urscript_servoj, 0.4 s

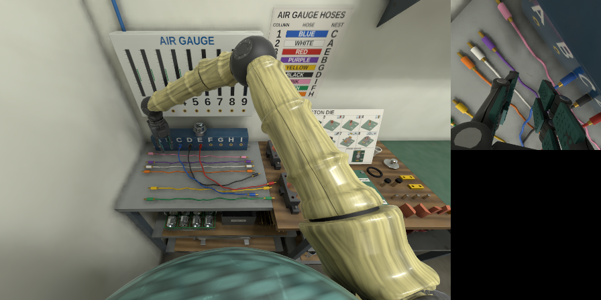R joints 112 -2 48 75 -52 -59 34, 811 171 976, 0 0 -100, 40 -92 0, 34. Torso joints 711. Base. Camera 131 -16 1563, 70 -14 -70, -19 -98 0
servoj([1.9598, -0.0415, 0.8403, 1.3048, -0.9082, -1.0379, 0.6021])
rq_move(178)
set_torso([0.711])
set_base([0.000, 0.000, 0.0000])

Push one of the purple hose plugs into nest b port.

servoj([1.9307, -0.0655, 0.8836, 1.2656, -0.9389, -1.0725, 0.3346])
rq_move(152)
set_base([0.000, 0.000, 0.0003])
